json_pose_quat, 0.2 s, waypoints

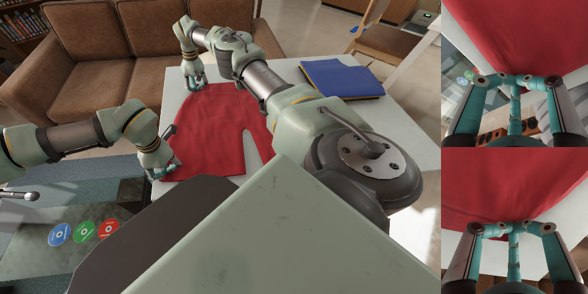R 642 -412 10, 0 0 -100, 76 65 0, 0, tips 0 -9 138, 5 1 136, -6 1 136. L 381 -93 11, 0 0 -100, -64 -77 0, 0, tips 0 10 139, 5 -1 136, -5 -1 137. Base. Head -41 56. Camera 66 -63 531, 42 -36 -83, -66 -75 -1
{"right": {"position": [0.642, -0.412, 0.010], "rotation": [0.000, -0.420, -0.908, 0.001], "gripper": 0.000, "thumb": [0.000, -0.009, 0.138], "index": [0.005, 0.001, 0.136], "middle": [-0.006, 0.001, 0.136]}, "left": {"position": [0.381, -0.093, 0.011], "rotation": [0.002, 0.941, -0.339, -0.001], "gripper": 0.000, "thumb": [0.000, 0.010, 0.139], "index": [0.005, -0.001, 0.136], "middle": [-0.005, -0.001, 0.137]}, "base": [0.000, 0.000, 0.000], "head": [-0.722, 0.978]}

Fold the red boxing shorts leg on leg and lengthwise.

{"right": {"position": [0.638, -0.415, 0.011], "rotation": [0.001, -0.423, -0.906, 0.000], "thumb": [0.000, -0.005, 0.140], "index": [0.000, 0.000, 0.138], "middle": [0.001, -0.001, 0.137]}, "left": {"position": [0.377, -0.097, 0.012], "rotation": [-0.003, 0.941, -0.339, 0.000], "thumb": [0.000, 0.007, 0.141], "index": [0.002, -0.001, 0.139], "middle": [-0.001, -0.001, 0.139]}, "base": [0.000, -0.001, 0.000], "head": [-0.716, 0.979]}
